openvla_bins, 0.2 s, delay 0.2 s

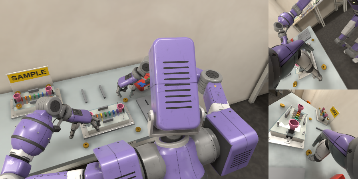R -46 31 1264, -4 72 70, -100 -1 -5, 22, tips 15 21 124, 15 72 125, 7 44 74, -10 40 66. L -207 178 1022, -3 71 71, -91 27 -31, 96, tips 15 10 124, 24 -103 125, 7 -104 125, -10 -40 66. Camera 953, 4 -71 -70

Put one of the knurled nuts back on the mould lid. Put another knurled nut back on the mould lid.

128 128 128 128 128 128 58 128 128 128 128 128 128 128 128 128 128 128 128 127 140 139 128 128 128 255 128 128 128 128 128 128 128 128 128 128 128 128
